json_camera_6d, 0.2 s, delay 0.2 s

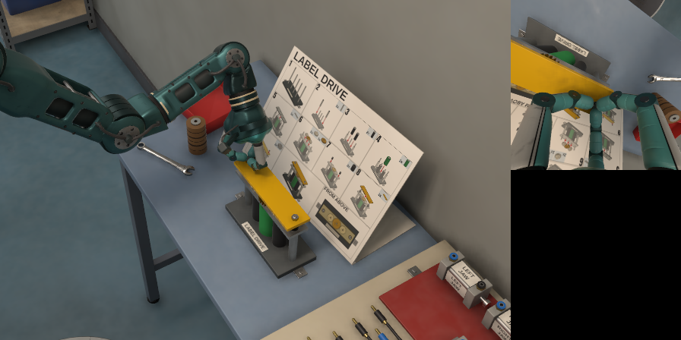R -15 -20 1523, 0 67 74, -49 -65 59, 8, tips 0 -13 137, 9 5 134, -12 7 137. Base. Camera 1263, 1 -68 -74
{"arm": {"position": [-0.015, -0.020, 1.523], "rotation": [-0.873, 0.362, -0.327, -0.488, -0.647, 0.586], "gripper": 0.008, "thumb": [0.000, -0.013, 0.137], "index": [0.009, 0.005, 0.134], "middle": [-0.012, 0.007, 0.137]}, "base": [0.000, 0.000, 0.000]}

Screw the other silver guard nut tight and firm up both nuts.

{"arm": {"position": [-0.014, -0.024, 1.520], "rotation": [-0.183, 0.724, -0.665, -0.983, -0.139, 0.118], "gripper": 0.011, "thumb": [0.000, -0.013, 0.136], "index": [0.013, 0.007, 0.139], "middle": [-0.010, 0.006, 0.136]}, "base": [0.000, 0.000, 0.000]}
